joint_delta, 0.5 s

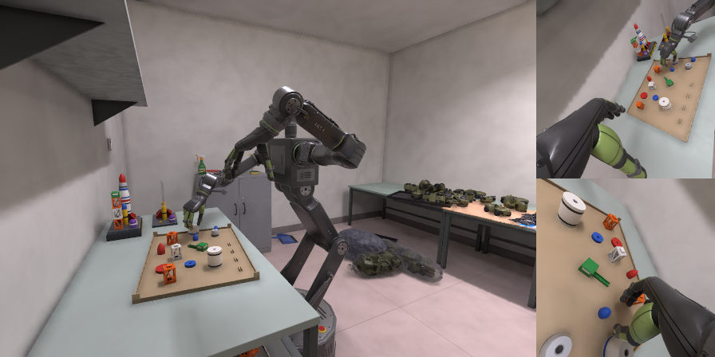R joints 57 19 -69 92 34 -69 26, 536 5 77, 10 -13 -99, 79 61 0, 39, tips 15 19 125, 24 74 126, 7 73 125, -10 40 66, -22 39 60. L joints 104 80 -75 74 111 -90 -40, 442 501 364, 1 -1 -100, -76 65 -1, 96, tips 15 12 123, 21 -106 124, 4 -106 125, -13 -107 122, -28 -104 102. Torso joints 443. Base. Camera 686 1138 459, -42 -90 -15, -91 42 0

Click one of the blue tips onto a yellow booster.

R492491491490489514496501t500501500i500500500m500499500r500500500l500500499 B500500500
